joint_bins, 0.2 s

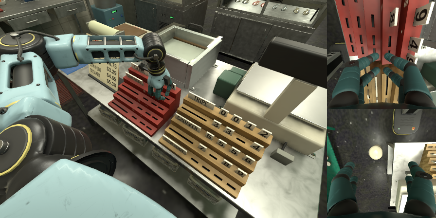R joints 10 117 2 106 -60 95 105, 375 -425 340, 0 0 -100, 0 100 0, 112, tips 19 -66 131, 19 66 131, -19 66 131, -19 -66 131. L joints 109 77 -113 115 -95 77 39, 455 336 163, 17 1 -98, 98 0 17, 10, tips 19 13 130, 19 -13 130, -19 -12 130, -19 12 130. Torso joints 804. Base. Head 39 50. Camera 112 48 600, 50 40 -77, 63 -78 0

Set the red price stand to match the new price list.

128 128 128 128 128 128 128 255 128 128 128 128 128 128 128 128 128 128 128 128 130 107 121 144 123 123 166 17 128 129 128 128 128 128 128 128 128 128 128 128 127 128 128 128 128 128
